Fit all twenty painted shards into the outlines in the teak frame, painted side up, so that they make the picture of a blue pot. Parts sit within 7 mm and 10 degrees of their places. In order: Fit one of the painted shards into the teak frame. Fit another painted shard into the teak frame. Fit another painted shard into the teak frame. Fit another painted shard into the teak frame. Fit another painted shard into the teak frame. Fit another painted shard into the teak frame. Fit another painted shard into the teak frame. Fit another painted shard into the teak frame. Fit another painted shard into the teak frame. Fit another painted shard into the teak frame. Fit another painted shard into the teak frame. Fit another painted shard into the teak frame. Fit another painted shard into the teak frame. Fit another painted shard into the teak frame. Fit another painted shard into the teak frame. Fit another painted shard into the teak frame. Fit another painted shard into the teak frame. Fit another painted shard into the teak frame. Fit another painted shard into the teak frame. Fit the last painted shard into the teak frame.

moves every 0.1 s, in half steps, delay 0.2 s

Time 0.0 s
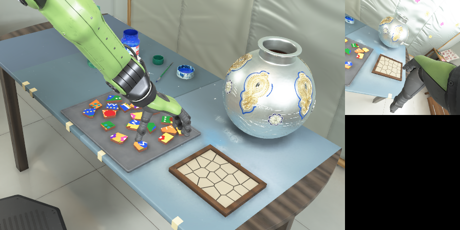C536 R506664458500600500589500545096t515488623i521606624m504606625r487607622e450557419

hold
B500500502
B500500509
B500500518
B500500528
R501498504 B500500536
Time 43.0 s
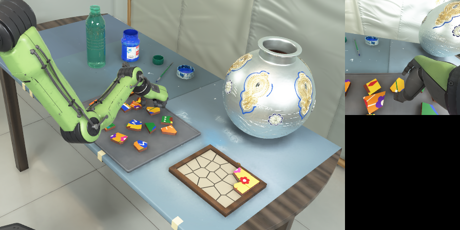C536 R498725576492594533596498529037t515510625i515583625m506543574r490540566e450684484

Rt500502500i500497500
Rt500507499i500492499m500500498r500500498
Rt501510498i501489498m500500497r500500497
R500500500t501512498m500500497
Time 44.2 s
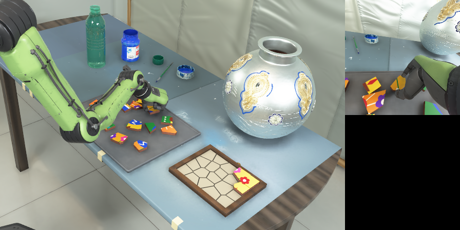C536 R499726576491594533596499528025t515518624i515574625m506544567r490540559e450684484

R564468411490530496500m500501498r500501499
R568480407490532496500
R568488404490534496500
R567490405492536494500m500501499r500501499
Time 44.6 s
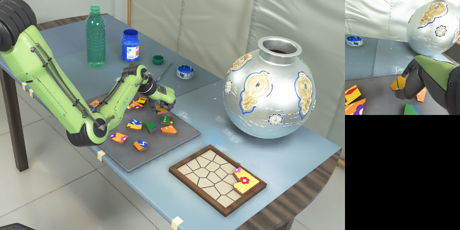C536 R508719564498596529599497514026t515518624i515574625m507544564r490542557e457680476

R568492404492536494500
R569494402492536492500
R569496402493538490500
R569496405494540492500
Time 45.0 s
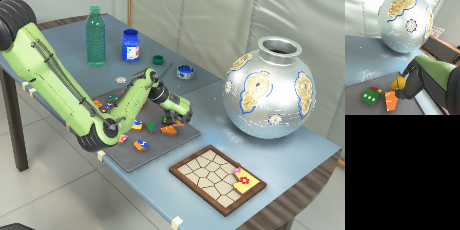C536 R523717544509597522599493488026t515518624i515574625m506545563r490543556e466673466

R569498405496540490500
R569500405499540487500
R569502402501540487500
R568502404503540486500
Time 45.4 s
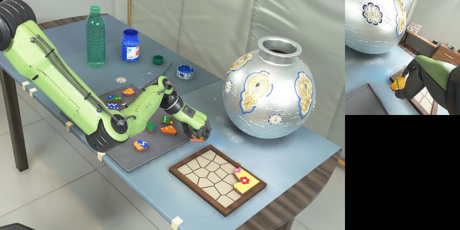C536 R538717523521597514591486461026t515518624i515574625m506545562r490543556e473666459

R568504404507540484500
R565506407509538483500
R551504421509530486500
R534502443506522489500
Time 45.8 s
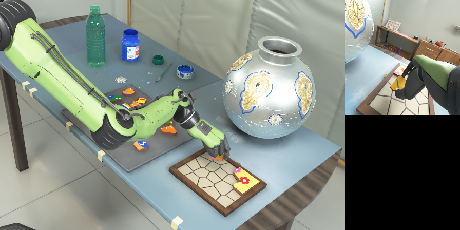C536 R554718503534594509574480436026t515518624i515574625m506545562r490543556e477660456

R517498469503512494500
R506498489
hold
hold
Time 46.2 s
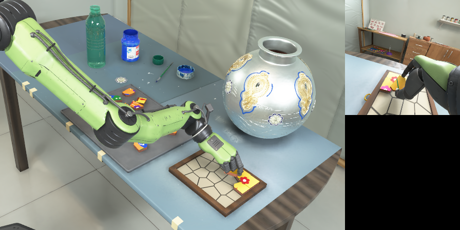C536 R563719490542590507560478423026t515518624i515574625m506545562r490543556e478658455

R494510500501500501500
R492520500503498503500
R493524499503498503500
R497518500
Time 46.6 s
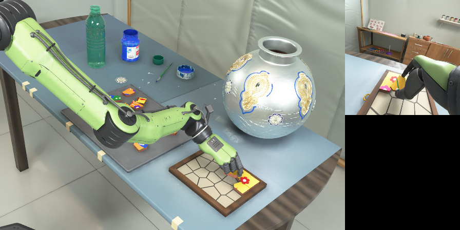C536 R562721490542591508561479423026t515518624i515574625m506545562r490543556e478659455

R499514501501500501500
R500510500501500501500
R501506499
R501502499t501510498i501490498
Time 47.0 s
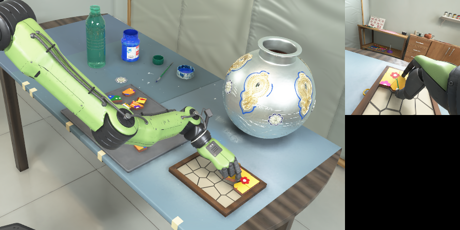C536 R562724490540591510561481423026t515518624i515574625m506545562r490543556e477660456

R501502499t500503500i500497500
Rt500499500i500501500
R500500500500500500500t500498500i500502500
Rt500497500i500503500
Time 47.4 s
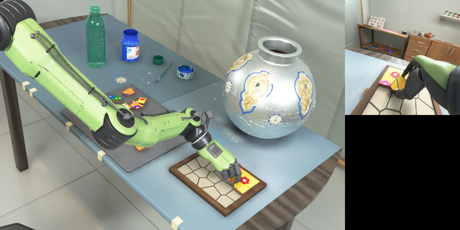C536 R562725489540591510561482423028t515517624i515575625m506545562r490543556e477660456

Rt500497500i500504500m500500501
Rm500499505r500498505
Rm500499506r500497506
Rm500500506r500498508
